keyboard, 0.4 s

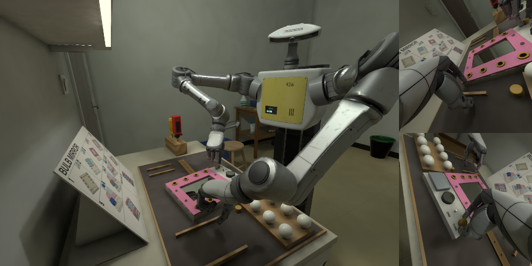R 65 377 734, 1 100 2, -39 2 -92, 11, tips 15 31 134, 17 68 135, 7 48 69, -11 46 62. L 16 377 433, -21 97 15, 79 26 -55, 27, tips 14 -21 134, 16 -81 135, 7 -47 81, -11 -43 71. Base. Camera 426, -1 29 96, 100 5 0

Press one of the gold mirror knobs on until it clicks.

R> a1 r11 z2 index -1 2 0 middle -1 -1 7 ring 0 -2 6
